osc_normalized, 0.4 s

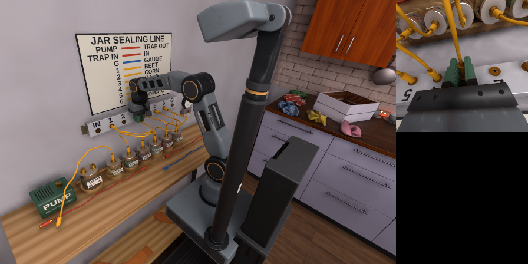R 565 34 247, 12 0 -99, 0 100 0, 13. Base. Camera -213 551 757, 51 -68 -53, -76 -65 10

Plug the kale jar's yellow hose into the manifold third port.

[0.059, 0.003, 0.002, 0.000, 0.000, 0.000, 0.99, 0.000, 0.000, 0.000]
